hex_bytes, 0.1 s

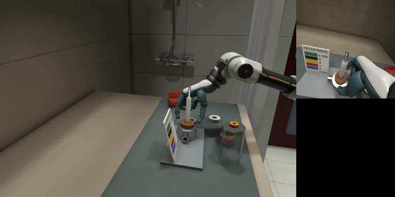R 133 324 652, -19 90 -39, -89 0 46, 38, tips 15 10 125, 15 83 125, 6 44 74, -9 40 65, -21 39 59. Base. Camera 410, 0 37 93, 100 1 0

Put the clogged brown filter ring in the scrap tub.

8037FD82280080080098E800800800800800800800800800800800800800800800800800800
